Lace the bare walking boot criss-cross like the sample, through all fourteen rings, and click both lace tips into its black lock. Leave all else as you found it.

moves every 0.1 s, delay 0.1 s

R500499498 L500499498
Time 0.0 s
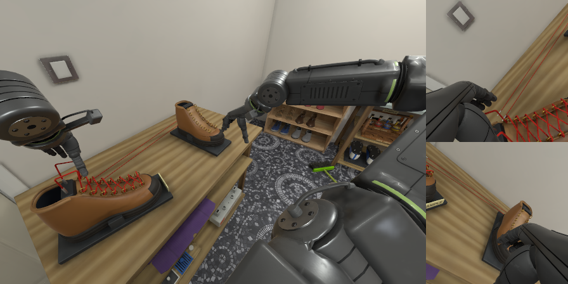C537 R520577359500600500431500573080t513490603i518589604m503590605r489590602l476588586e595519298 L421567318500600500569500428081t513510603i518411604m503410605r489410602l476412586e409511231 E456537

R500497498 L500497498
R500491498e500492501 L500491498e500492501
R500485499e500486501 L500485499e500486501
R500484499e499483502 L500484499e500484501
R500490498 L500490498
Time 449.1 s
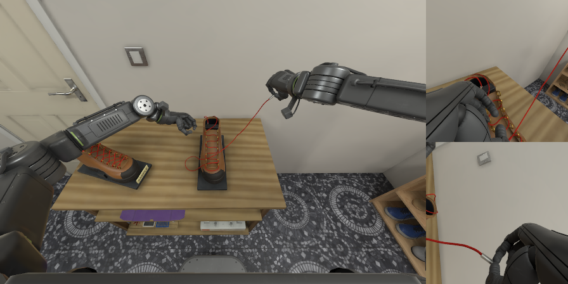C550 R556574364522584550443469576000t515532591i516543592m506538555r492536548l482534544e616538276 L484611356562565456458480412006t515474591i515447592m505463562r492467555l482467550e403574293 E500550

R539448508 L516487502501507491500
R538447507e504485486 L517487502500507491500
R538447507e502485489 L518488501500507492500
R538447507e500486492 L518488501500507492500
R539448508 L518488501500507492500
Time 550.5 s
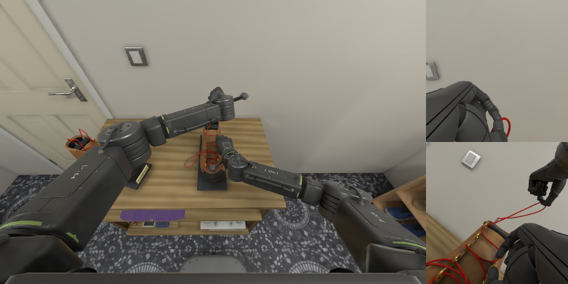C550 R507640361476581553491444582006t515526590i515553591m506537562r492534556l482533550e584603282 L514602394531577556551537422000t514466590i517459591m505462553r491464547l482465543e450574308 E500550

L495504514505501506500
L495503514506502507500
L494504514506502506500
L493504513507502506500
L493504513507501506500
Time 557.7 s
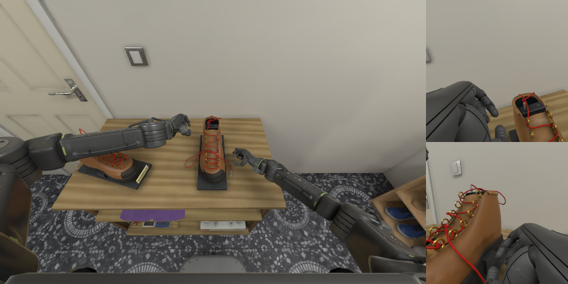C550 R527661356421560513492469595006t515526590i515553591m506537562r492534556l482533550e591609269 L480614362548584526512523403007t514475590i515447592m505463562r491466556l482468550e397567290 E500550

L500500499
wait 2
R496502498
R492504497 L500499499
R487507497
R485508497
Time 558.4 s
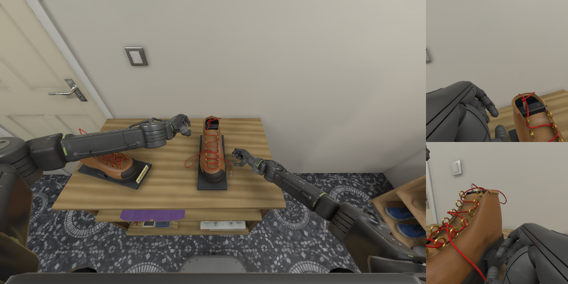C550 R525661356421560513492469595006t515526590i515553591m506537562r492534556l482533550e590609269 L480614362548584526512523403007t514475590i515447592m505463562r491466556l482468550e397567290 E500550

R486509498
R488508499
R491505499
R494503500
hold
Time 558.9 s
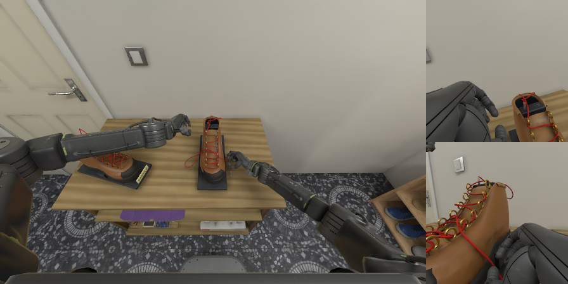C550 R520665355421560513492470595006t515526590i515553591m506537562r492534556l482533550e585612269 L480614362548584526512523403007t514475590i515447592m505463562r491466556l482468550e397567290 E500550

hold
hold
Rt500502500i500498500
Rt500504500i501496500
Ri501496500
Rt500503500i501495500
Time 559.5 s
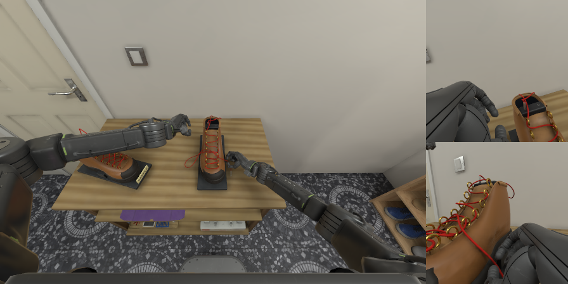C550 R519666356421560513492469595003t515528590i515551591m506537562r492534556l482533550e584612270 L480614362548584526512523403007t514475590i515447592m505463562r491466556l482468550e397567290 E500550

Rt500502500i500495500
Rt500502500i500496500
Rt499503500i500496500
Rt500504500i501496500
Rt500504500i501496499
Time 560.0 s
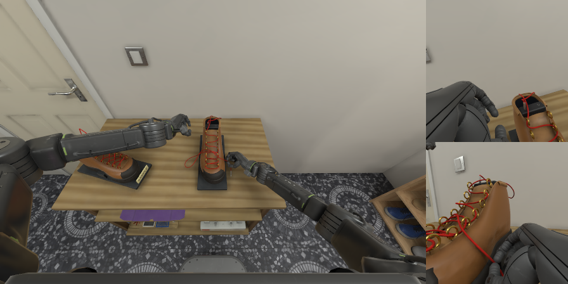C550 R519666356421560513492469595000t514532591i516545592m506537562r492534556l482533550e584612270 L480614362548584526512523403007t514475590i515447592m505463562r491466556l482468550e397567290 E500550

Rt500505500i501495499
Rt500505499
Rt500503498i500497498
Rt500506496i500494496m500500499r500500498l500500498
Ri501494495m500500497
Rr500500497l501500498
Rm500500497l501500498
Rm500500497r500500498
Rr500500498l500500498
Rm500500497r500500498l500500498
Rr500500498
Rr500501498l500501498
